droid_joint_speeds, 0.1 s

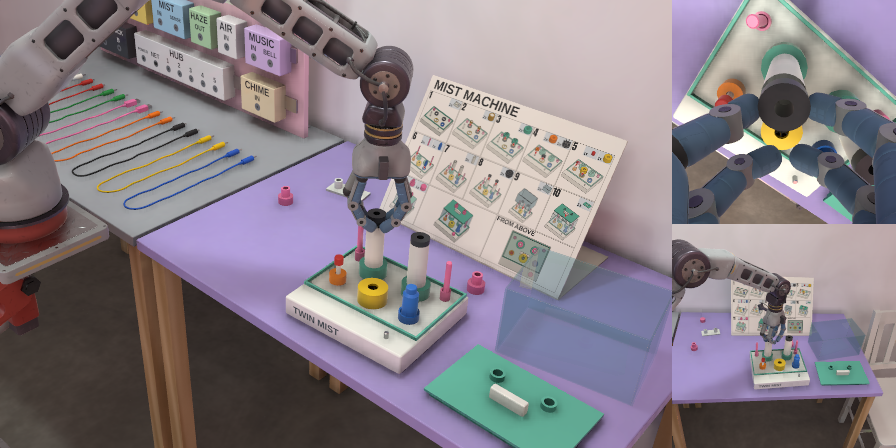R joints 57 41 81 -1 59 -10, 646 -546 926, -1 0 -100, 68 -73 -1, 26, tips 19 -21 147, 18 21 147, -18 11 144, -18 -10 143. Torso joints 363. Base. Camera -265 -1258 1634, 64 56 -53, 67 -74 3

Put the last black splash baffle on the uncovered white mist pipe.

[0.00, 0.02, 0.02, 0.00, -0.04, 0.00, 0.91, 0.000, 0.000, 0.000, 0.000, 0.000, 0.000, 0.000, 0.000, 0.000, 0.000, 0.000, 0.000, 0.000, 0.000, 0.000, 0.00]
